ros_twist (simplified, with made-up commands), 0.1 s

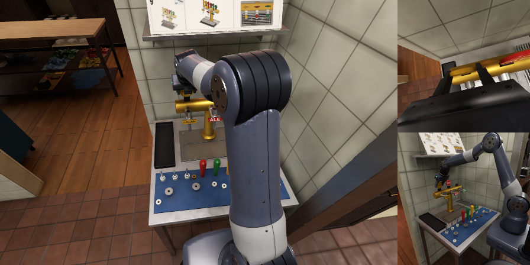R 678 108 304, 56 0 -83, 2 -100 1, 58. Base. Head -8 47. Camera 20 143 756, 67 -9 -74, -13 -99 0

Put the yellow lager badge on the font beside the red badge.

twist: {linear: {x: 0.000, y: -0.001, z: 0.004}, angular: {x: 0.00, y: 0.00, z: 0.00}}
gripper: {position: 0.075}
cmd_vel: {linear: {x: 0.000, y: 0.000}, angular: {z: 0.00}}
head: {pan: 0.00, tilt: 0.00}
